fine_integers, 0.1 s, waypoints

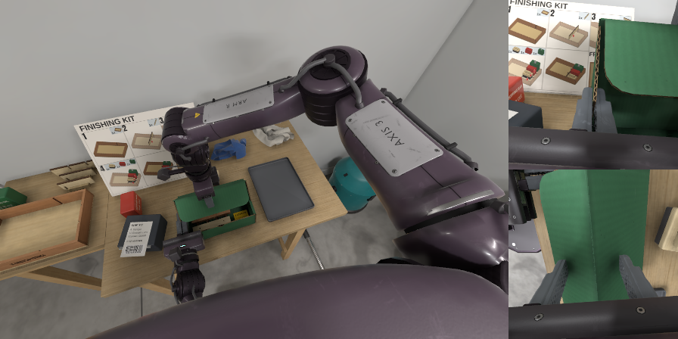R 465 46 992, -1 0 -100, 100 8 -1, 60. L 446 149 927, 100 6 0, 6 -100 -1, 2. Camera 125 -16 1567, 56 -15 -81, -25 -97 0
46488,4645,99192,-21258,-23062,139,6044,44558,14878,92661,-21817,-569,-21881,220

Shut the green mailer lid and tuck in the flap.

46608,4525,99019,-21350,-23034,-4,6030,44561,14759,92725,-21871,-502,-21856,2220
